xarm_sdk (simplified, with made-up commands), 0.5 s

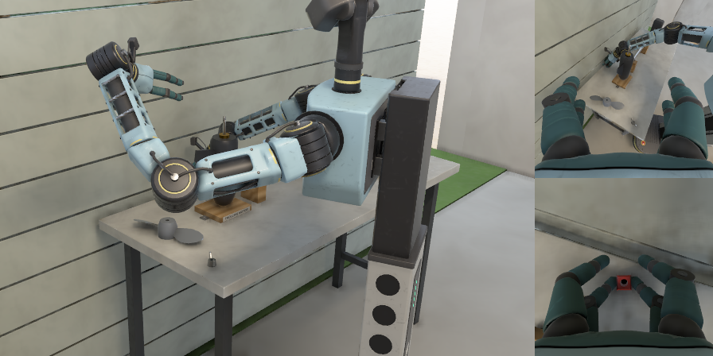R 650 -401 39, 57 -2 -82, -4 -100 0, 36, tips 19 -26 131, 19 26 131, -19 16 134, -19 -16 134. L 499 111 488, 4 -87 -48, -98 -12 14, 112, tips 19 66 131, 19 -66 131, -19 -66 131, -19 66 131. Base. Camera -289 1457 905, 32 -87 -38, -93 -35 4
right.set_servo_cartesian([650.3, -401.4, 39.4, 179.9, -35.0, -2.3])
right.set_gripper_position(275)
right.move_thumb(18.6, -26.0, 131.2)
right.move_index(18.6, 26.3, 131.1)
right.move_middle(-18.6, 16.1, 134.1)
right.move_ring(-18.6, -16.1, 134.1)
left.set_servo_cartesian([499.4, 111.3, 487.7, 164.0, -59.7, -69.3])
left.set_gripper_position(850)
left.move_thumb(18.6, 66.1, 131.0)
left.move_index(18.6, -66.2, 131.0)
left.move_middle(-18.6, -66.2, 131.0)
left.move_ring(-18.6, 66.2, 131.0)
base.move(0.0, 0.0, 0.0)

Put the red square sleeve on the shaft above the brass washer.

right.set_servo_cartesian([632.5, -410.8, 122.9, 179.8, -34.9, 1.0])
right.move_thumb(18.6, -26.0, 130.4)
right.move_index(18.6, 26.8, 130.5)
right.move_middle(-18.6, 3.5, 130.1)
right.move_ring(-18.6, -2.5, 129.6)
left.set_servo_cartesian([499.5, 110.8, 487.8, 164.0, -59.8, -69.2])
